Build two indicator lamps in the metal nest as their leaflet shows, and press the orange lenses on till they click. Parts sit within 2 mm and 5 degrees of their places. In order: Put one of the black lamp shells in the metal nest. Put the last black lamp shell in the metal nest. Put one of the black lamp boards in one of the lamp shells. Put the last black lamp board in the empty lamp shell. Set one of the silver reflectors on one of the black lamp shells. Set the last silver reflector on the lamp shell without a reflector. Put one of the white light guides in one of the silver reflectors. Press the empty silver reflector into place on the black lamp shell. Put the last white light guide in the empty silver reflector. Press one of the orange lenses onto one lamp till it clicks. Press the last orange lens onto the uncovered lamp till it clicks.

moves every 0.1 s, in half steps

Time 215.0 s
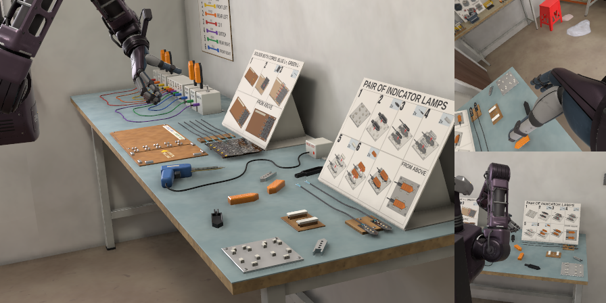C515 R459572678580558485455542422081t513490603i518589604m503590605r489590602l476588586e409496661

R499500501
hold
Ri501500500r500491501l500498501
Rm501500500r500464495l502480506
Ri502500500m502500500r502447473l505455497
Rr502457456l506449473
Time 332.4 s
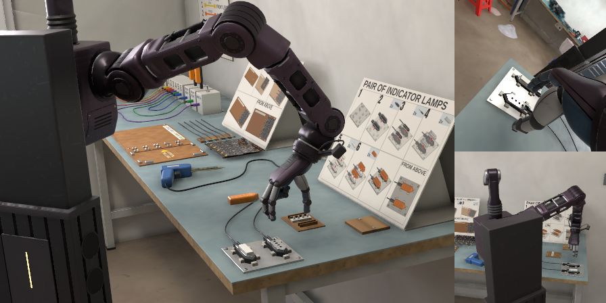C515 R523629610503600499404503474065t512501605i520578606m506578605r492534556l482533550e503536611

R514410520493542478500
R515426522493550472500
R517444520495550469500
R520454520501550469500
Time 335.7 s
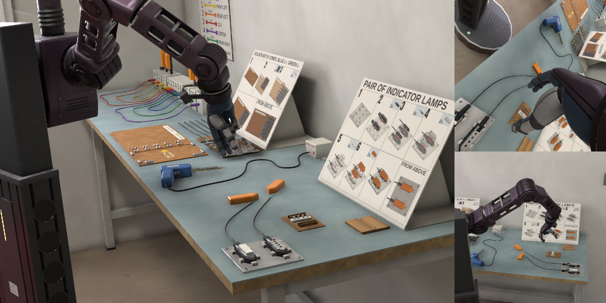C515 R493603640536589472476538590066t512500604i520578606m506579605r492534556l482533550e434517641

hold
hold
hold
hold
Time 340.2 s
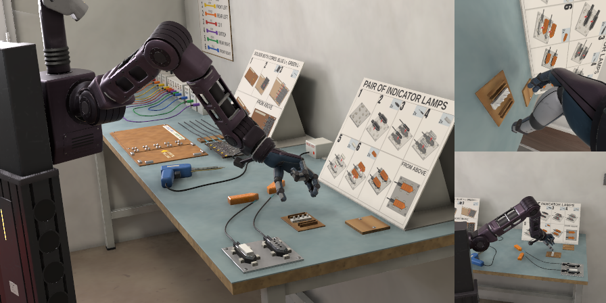C515 R531638653523574436593502536066t512500604i520578605m506579605r492534556l482533550e463547657

R501542501478516488500e543552506
R500536500488510492500
R499522501494504495500
hold
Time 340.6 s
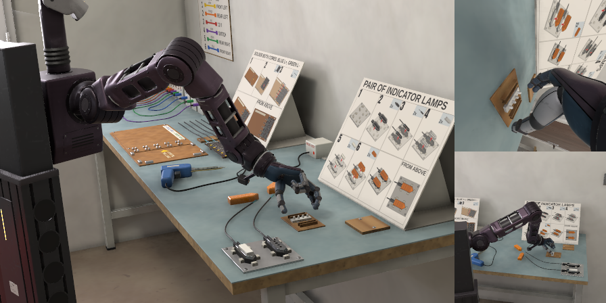C515 R531645652522567429595500530066t512500604i520578605m506579605r492534556l482533550e470556657

hold
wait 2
Rt500499500i499502500m499496499
Rt500496500i497506500m498481493
Rt500492499i494508499m499463476
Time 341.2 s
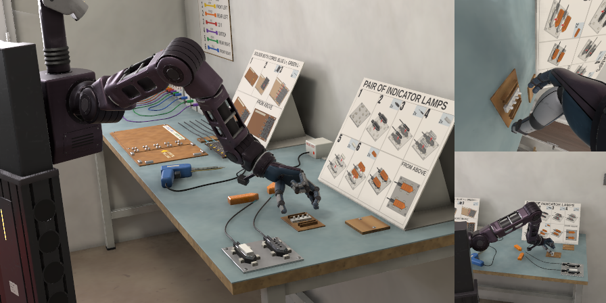C515 R531645653523567429595500530066t512498604i519581606m505572603r492534556l482533550e470557657

Rt500491499i494508498m500466464
Rm502480467
hold
Rm500498492
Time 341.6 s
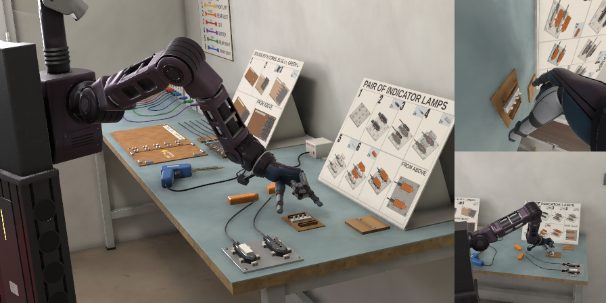C515 R531645653523567429595500530061t512490603i513589604m505537565r492534556l482533550e470557657

hold
Rt501505502i500491502
R501502501500502500500t501511501i500485501
R501506501500504500500t500512501i500492501
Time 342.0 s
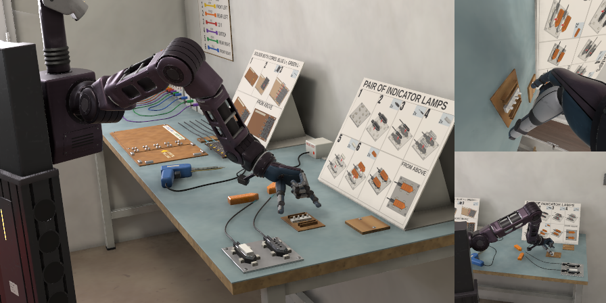C515 R531645653522567429595500530056t513492604i513584605m505536562r492534556l482533550e470557657

R501510501t500510500i500495500
R500510503t500506499i500497500
R499510501t500496499i500494500r500500499
R499510501t500497500i500498500
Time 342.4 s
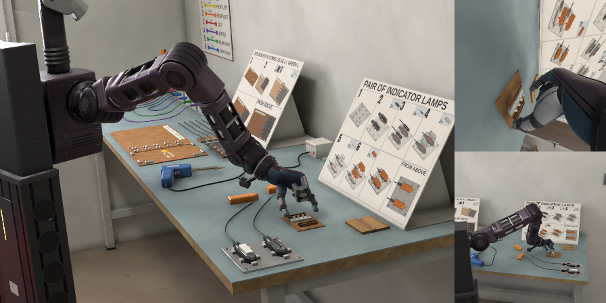C515 R532647653521567429596500529040t513503605i513574605m505536562r492534556l482533550e470559656

R499510501t500504500i500497500
R499508501t500501500i500501500
R499506501t500503500
R499504501
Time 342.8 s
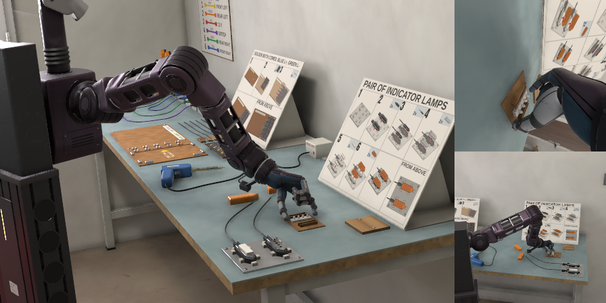C515 R532649653521567429596500529039t513503605i513573605m505536562r492534555l482533550e471562655

R499504501
R499504501
hold
R499502501
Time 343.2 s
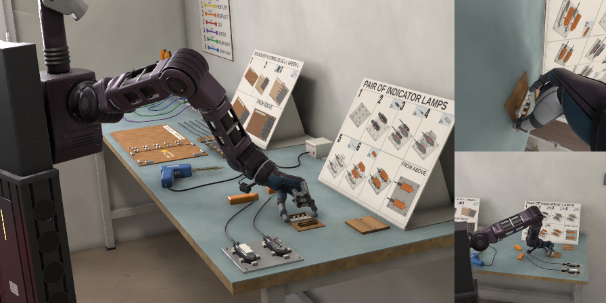C515 R532650653521567429596500529038t513504605i513574605m505536562r492534555l482533550e471563655

R499502501
R500502500
R499502501
R499502501t500498500
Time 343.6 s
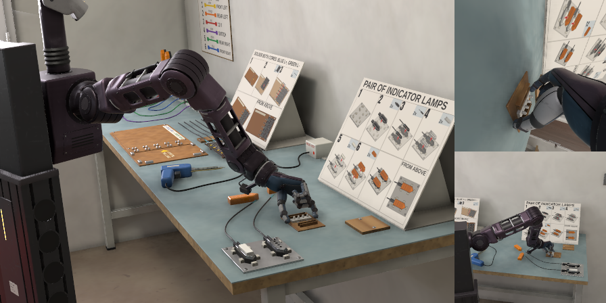C515 R532651653521567429596500529038t513504605i513574605m505536562r492534555l482533550e471563655

R499502501t500504500i500494500l500500499
Rt501510500i501488500m500500497r500500498l500500498
Rt501515499i501485499l501500498
Rt501509499i501489499r500500498l501500498
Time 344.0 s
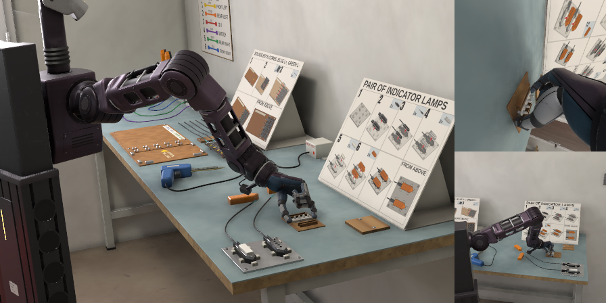C515 R532651653521567429596500529033t512508605i512570605m505536560r492534554l482533549e471563655

R499498501t501504500i501493500m501500497r500500498l501500498
Rr500500498l500500498
Rm500500497r500500498l500500498
Rm500500497r500500498l500500498
Rr500500498
Rm500501498r500500498l500501498
Rr500501498
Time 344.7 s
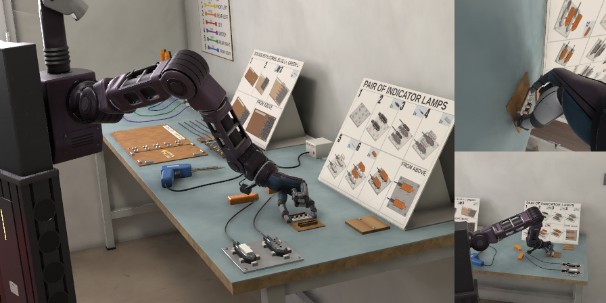C515 R532651653521567429596500529033t512508605i513570606m506537555r492534550l482533545e471563655

R497498500
R497496500l500501500
Rr499501500
Rt501503500
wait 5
Ri500495500
Rt500498501i499501501m500500501
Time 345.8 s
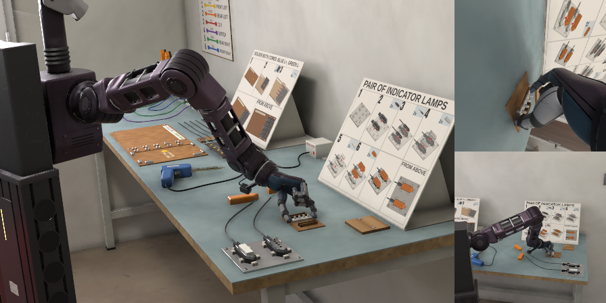C515 R532651653521567429596500529033t513508605i513570606m505537554r491535548l482535544e471563655

Rt500490500i499507500m500499504r500500502l500500501
Rt500483499i500516499m500499506r501498503l501499503
Rt500484498i500517498m500499507r500499505l500499503
Rm500500505l500499504
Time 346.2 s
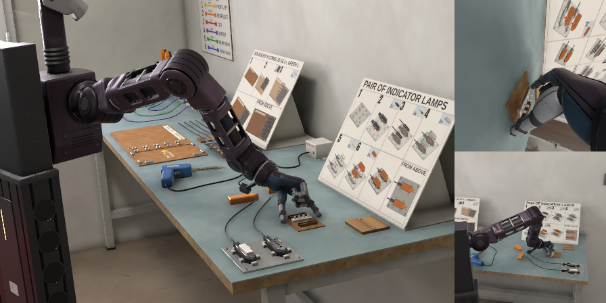C515 R532651652521567429596500529055t512494604i513585605m505536560r492534552l482534546e471563655

Rr500500503l500499503
hold
Rr500500502
Rt500506501i500494501l500500501
R499496501t501511498i500485494
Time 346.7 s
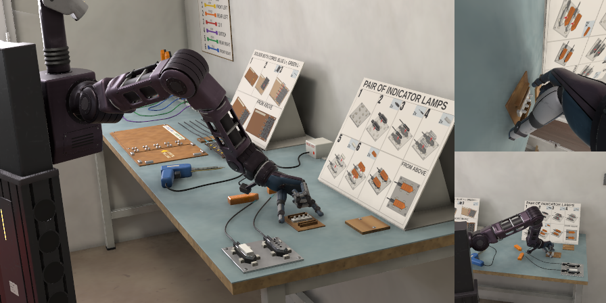C515 R532651653521567429596500529058t513491604i513587604m505536562r492534555l482533550e471563655

R499494501t500514492i500485491
Rt500511495i500494499
R499496501t500507500i501496500m500500498r500500498l501500499
Rt500500498i500499496m499500500r500499500l501500500
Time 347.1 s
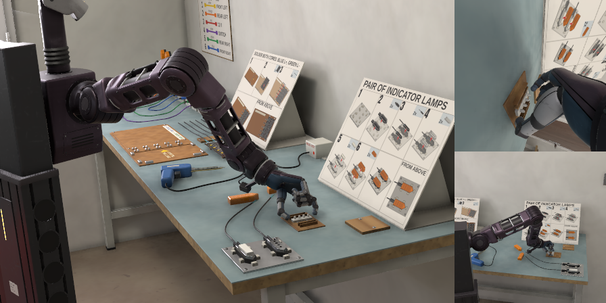C515 R532650653521567429596500529035t513507600i513572600m505536562r492534555l482533550e471562655

Rt500499497i500501499m500500501r500499500
Rt500503497i500500502m500500499r500500499l500500499
Rt500500497i500501499m501500500r500501500l500500501
Rt500501501i501496497m500500499l500500499
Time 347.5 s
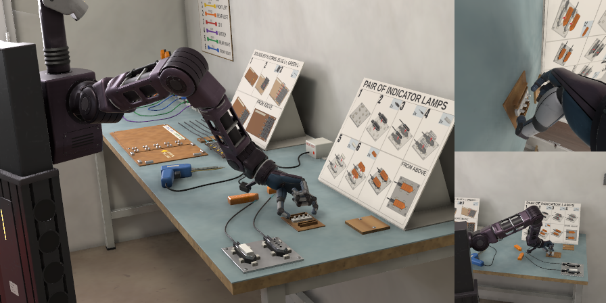C515 R532650653521567429596500529034t513507596i513572598m506536562r492534555l482533550e471562655

Rt500503501i501494497m500500498r500501498l500500498
Rt500499500i500502500m500500501r500500501l500500501
Rt500502498i499500500m500500501r500499500l500500501
Rt499497497i499504499m500500502r500500501
Rt499500500i500499499m500501500
